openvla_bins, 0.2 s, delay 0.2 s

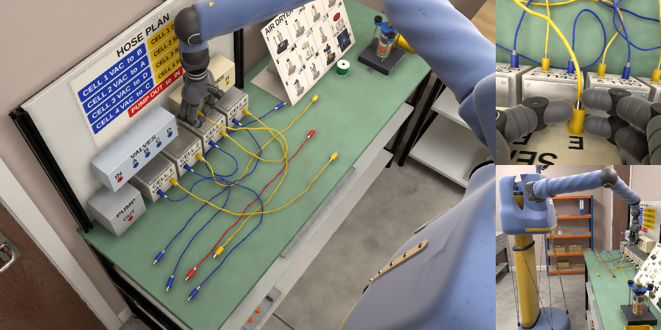R -139 -146 1471, 0 56 83, -59 67 -45, 8, tips 0 -17 158, 15 12 160, -15 15 160. Base. Camera 1319, 0 -56 -83

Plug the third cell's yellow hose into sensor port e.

146 131 108 128 130 131 32 128 129 129 128 126 128 128 128 128 128 128 128
